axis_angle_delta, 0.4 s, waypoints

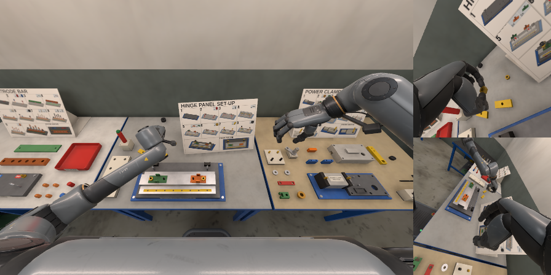R 418 -285 331, 0 1 -100, 18 98 1, 38, tips 17 20 123, 26 74 125, 6 74 124, -15 73 121. L 553 239 136, 7 20 -98, -100 -6 -8, 5, tips 17 -30 107, 25 -58 109, 6 -44 67, -13 -42 59. Base. Head 0 52. Camera 125 0 714, 61 0 -79, 0 -100 0

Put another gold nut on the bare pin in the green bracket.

right position: 0.0 0.0 0.0; rotation: -0.68 -0.72 -0.13 0.1; gripper: 3.7; thumb: 0.0 0.0 0.0; index: 0.0 0.1 0.0; middle: 0.0 0.0 0.0; ring: 0.0 0.0 0.0
left position: -11.0 -1.0 0.0; rotation: 0.20 0.31 0.93 1.5; gripper: 0.0; thumb: 0.1 -0.3 -0.1; index: 0.0 0.5 -0.2; middle: 0.0 0.0 -0.1; ring: 0.0 0.0 -0.1
base: 0.1 0.0 0.0
